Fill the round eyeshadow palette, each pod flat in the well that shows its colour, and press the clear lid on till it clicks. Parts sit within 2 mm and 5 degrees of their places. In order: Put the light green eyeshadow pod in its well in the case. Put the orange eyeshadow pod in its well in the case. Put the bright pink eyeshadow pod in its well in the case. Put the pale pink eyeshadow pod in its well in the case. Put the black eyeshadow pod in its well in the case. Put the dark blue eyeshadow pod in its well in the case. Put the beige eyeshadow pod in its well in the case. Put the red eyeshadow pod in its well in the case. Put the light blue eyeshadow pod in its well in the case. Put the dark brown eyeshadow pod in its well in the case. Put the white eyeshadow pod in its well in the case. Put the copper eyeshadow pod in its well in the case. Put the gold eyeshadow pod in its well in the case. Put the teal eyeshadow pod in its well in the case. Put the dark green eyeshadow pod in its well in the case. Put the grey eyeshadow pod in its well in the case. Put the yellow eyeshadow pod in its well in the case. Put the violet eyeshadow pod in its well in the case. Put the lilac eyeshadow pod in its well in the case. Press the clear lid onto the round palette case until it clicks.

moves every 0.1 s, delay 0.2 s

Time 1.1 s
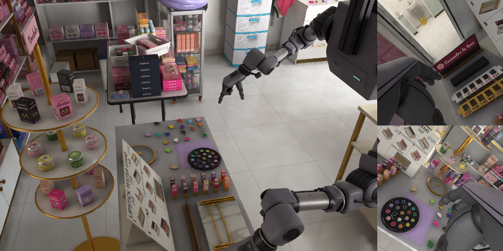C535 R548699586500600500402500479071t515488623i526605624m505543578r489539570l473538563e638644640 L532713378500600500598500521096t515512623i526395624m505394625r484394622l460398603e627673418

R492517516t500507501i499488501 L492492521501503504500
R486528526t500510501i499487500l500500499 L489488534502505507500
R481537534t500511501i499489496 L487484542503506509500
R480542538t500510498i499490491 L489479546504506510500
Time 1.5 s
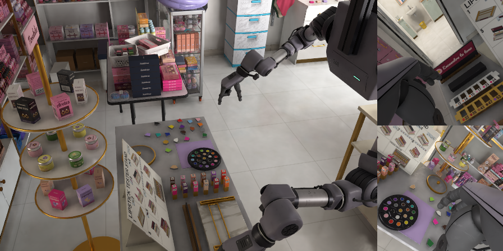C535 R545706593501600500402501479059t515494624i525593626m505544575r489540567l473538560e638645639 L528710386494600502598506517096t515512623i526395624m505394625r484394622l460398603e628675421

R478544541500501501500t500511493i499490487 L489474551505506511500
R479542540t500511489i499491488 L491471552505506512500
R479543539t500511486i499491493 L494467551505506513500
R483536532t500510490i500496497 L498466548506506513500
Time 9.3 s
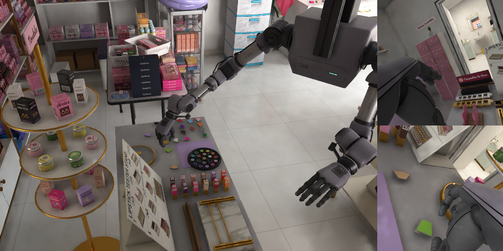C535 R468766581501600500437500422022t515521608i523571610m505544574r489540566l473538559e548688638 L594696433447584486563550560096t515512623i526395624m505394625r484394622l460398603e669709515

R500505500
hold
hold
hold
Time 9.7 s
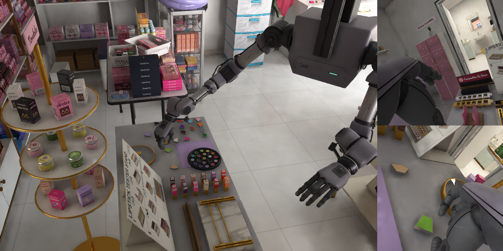C535 R468768581500600500437500422022t515521608i523571610m505544574r489540566l473538559e549689636 L594696433447584487563549560096t515512623i526395624m505394625r484394622l460398603e669709515

hold
R501502499
R502503497
R502504496
R502504496
R502504496
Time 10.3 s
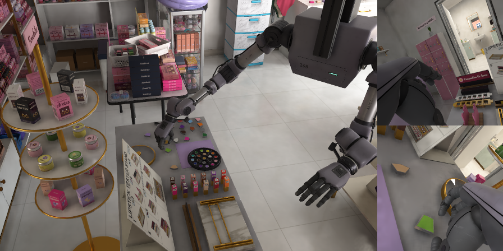C535 R469769580500600500437500422022t515521608i523571610m505544574r489540566l473538559e549690635 L595696433447584487563549560096t515512623i526395624m505394625r484394622l460398603e669709515

R503504496
R502504496
R502504497
R501504497
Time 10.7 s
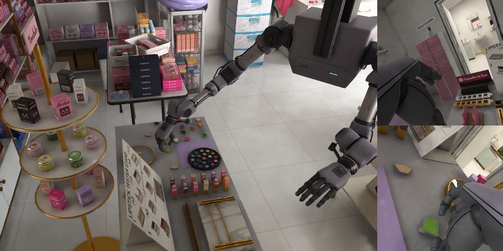C535 R470771579500600500437500422022t515521608i523571610m505544574r489540566l473538559e550692633 L595696433447584487563549560096t515512623i526395624m505394625r484394622l460398603e669709515

R501505498
R501505498
R501505498
R501504499
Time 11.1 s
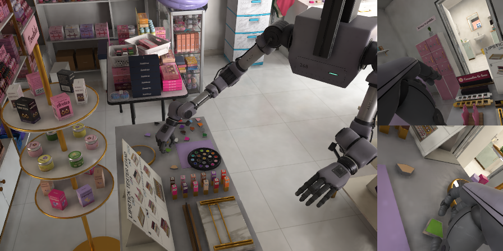C535 R470773578500600500437500422022t515521608i523571610m505544574r489540566l473538559e551693631 L594696433447584487563549560096t515512623i526395624m505394625r484394622l460398603e669709515

R501503499
R500503500
R500503500
R500503500
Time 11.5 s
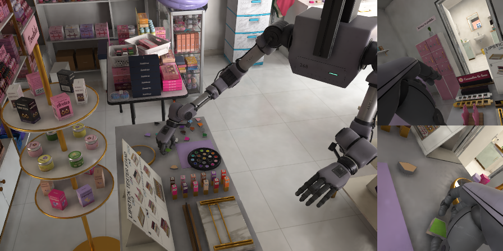C535 R470774577500600500437500422022t515521608i523571610m505544574r489540566l473538559e551694630 L594696433447584487563549560096t515512623i526395624m505394625r484394622l460398603e669709515

R500503500
R500500500
Ri500501501
Rt500501500
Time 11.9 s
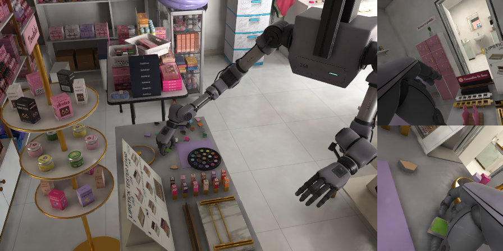C535 R470775577500600500437500422022t515520608i523571609m505544574r489540566l473538559e551694629 L594696433447584487563550560096t515512623i526395624m505394625r484394622l460398603e669709515

hold
Ri500501500
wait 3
R501499500499500501500t500501500
Rt500504500i500496500
Rt500505500
R500500500i500495500
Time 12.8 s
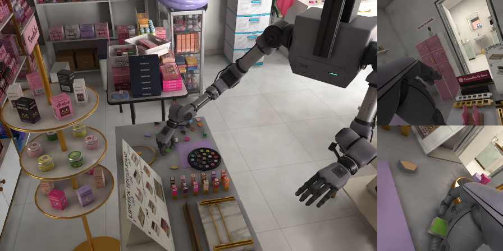C535 R471775577499600499437499422021t515522608i523572609m505544574r489540566l473538559e551694630 L594696433447584487563549560096t515512623i526395624m505394625r484394622l460398603e669709515

Ri500495500
Ri500495500
Rt500501500i500495500
Rt500502500i500498500
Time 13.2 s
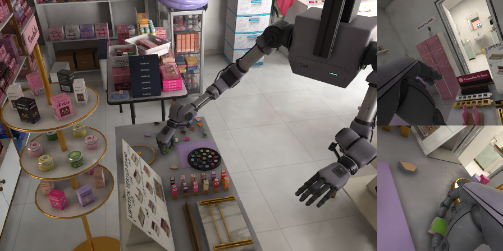C535 R471775577499600499437499422013t516526608i523566609m505544574r489540566l473538559e551694630 L594696433447584487563549560096t515512623i526395624m505394625r484394622l460398603e669709515

Rt500500499i500499499
Rt501503499i500497498m500500498r500500498l500500498
Rt501504498i500495497m500500497r500500497
Rm500500497l500500497
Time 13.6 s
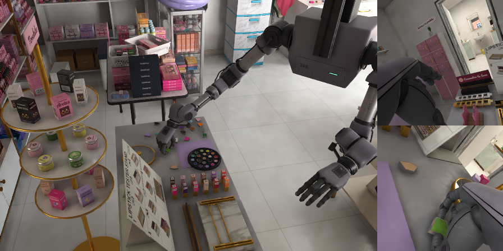C535 R471775577499600499437499422012t515526608i522563609m505544574r489540565l473538559e551694630 L594696433447584487563549560096t515512623i526395624m505394625r484394622l460398603e669709515

Rt500505499i499494499m500500497r500500497
Rm500500497r500500497l500500498
Rt500505499m500500497l500500498
R500499500t501506498i500494497m500500497r500500497l500500498
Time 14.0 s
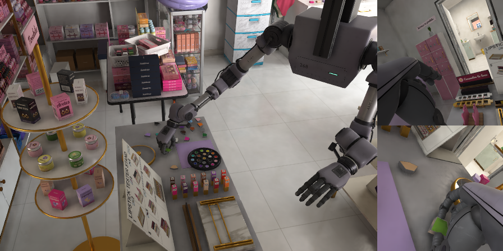C535 R471775577499600499437499422011t515527608i522562610m505544570r489540561l473538556e551694630 L594696433447584487563549560096t515512623i526395624m505394625r484394622l460398603e669709515

R502490500m500500497l500500498
R506478500500498500500
R521475500500490500500m500500497r500501498l500501498
R539479499500482500500
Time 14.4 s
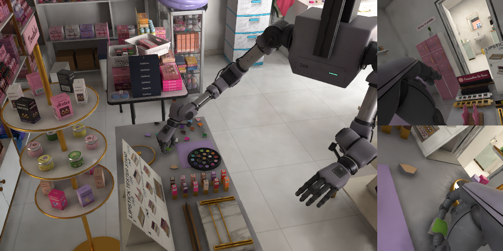C535 R472770577499600499438499422011t515527608i522562610m505544566r489540558l473538554e552692634 L595696433447584487563549560096t515512623i526395624m505394625r484394622l460398603e669709515

R554489498500476499500
R562497497500472499500m500501498r500501499l500501499
R563501497500471499500
R563503497500471499500
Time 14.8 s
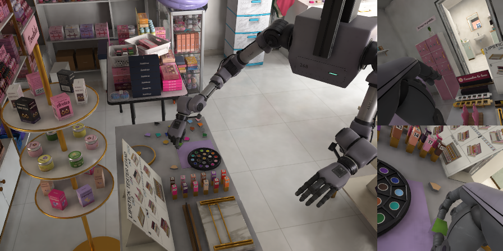C535 R492765577499600500466500406011t515527608i522562610m505544564r488541557l473539552e555685650 L594696433447584487563549560096t515512623i526395624m505394625r484394622l460398603e669709515

R547506498499478499500r500501499l500501499
R531508498499485499500
R516507499500492499500
R507504499
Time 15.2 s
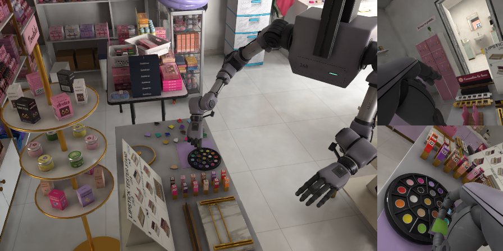C535 R514767576499600499499499400011t515527608i522562610m505545562r488543556l472540551e560683655 L595696433447584487563549560096t515512623i526395624m505394625r484394622l460398603e669709515

R502502500
hold
hold
R500506500498501499500
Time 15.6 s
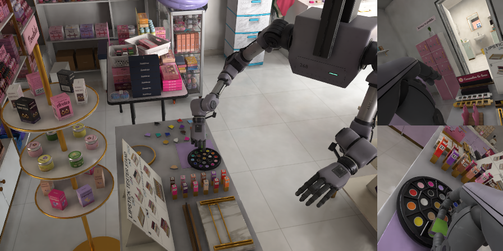C535 R515768576500600500500500400011t515527608i522562610m505545562r488543556l472540551e561684654 L594696433447584487563549560096t515512623i526395624m505394625r484394622l460398603e669709515

R500512501497502499500t501504499i500495498
R500510501t500501500i500498500
Rt500499500i500501500
hold
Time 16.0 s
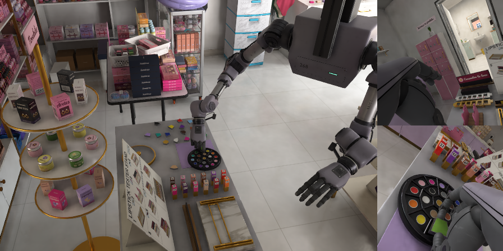C535 R515771576501600497499497400011t515527608i522562610m505545562r488543556l472540551e562686653 L595696433447584487563549560096t515512623i526395624m505394625r484394622l460398603e669709515

Rt500499499i500501499
Rt500499500
Rt500497500i500502500
Rt500497500i500503500
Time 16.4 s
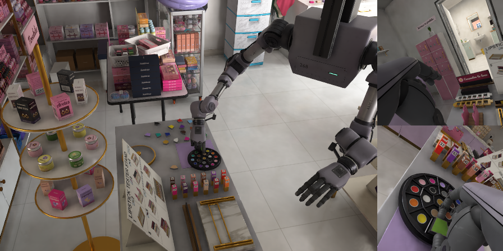C535 R515771576500600497499497400014t515526608i522564610m505545562r488543556l472540551e562686653 L594696433447584487563549560096t515512623i526395624m505394625r484394622l460398603e669709515

Rm500500501r500500501
Rt500501500i500502500m500499505r500498505l500499504
R500499501t500500501i500503500m500499506r500499505l501497505
R500490503499497500500t501500501m500500506r500499505l501498506
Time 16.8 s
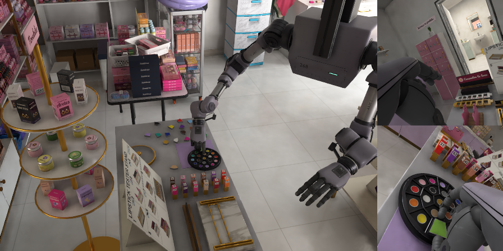C535 R515771576500600497499497400018t515523608i523567610m505545564r488542557l472540552e562686653 L594696433447584487563549560096t515512623i526395624m505394625r484394622l460398603e669709515

R500482508500492500500m500500506r500499505l500499504
R499484521501480501500m500500505r500499505l500500503
R500490533500469501500m500499504l500500502
R500495539500463501500r500500502
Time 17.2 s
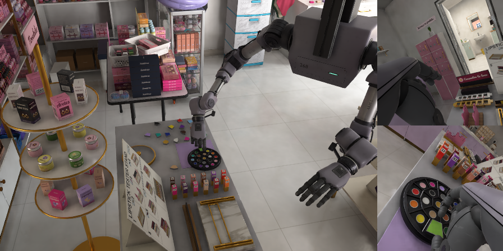C535 R515766580500600497513497401019t515523609i523569610m505544572r489540564l473538558e555677657 L595696433447584487563549560096t515512623i526395624m505394625r484394622l460398603e669709515

R500498539500461501500l500500501
R500500539501460500500m500500501
R500500541501460500500
R500500540501461500500
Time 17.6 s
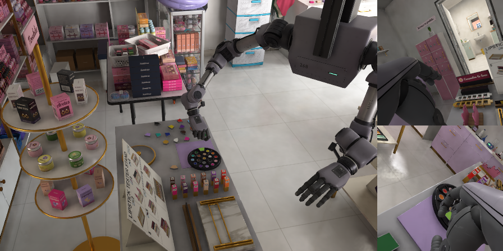C535 R514765597499600497564499423018t516523609i523569610m505543574r489540566l473538559e546669657 L594696433447584487563549560096t515512623i526395624m505394625r484394622l460398603e669709515

R501501541502461500500
R501501541502461500500
R501502541502461500500
R501503541501461500500
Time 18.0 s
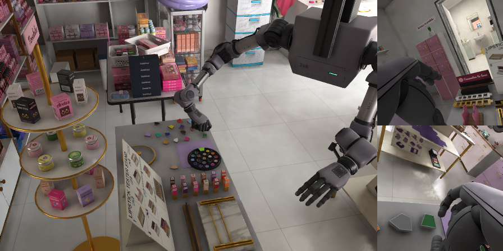C535 R514765614499600498595500470018t516523609i523569610m505543574r489540566l473538559e545671655 L594696433447584487563549560096t515512623i526395624m505394625r484394622l460398603e669709515

R501506538501463500500
R501509527502474501500
R501511516502485501500
R500508508501493500500
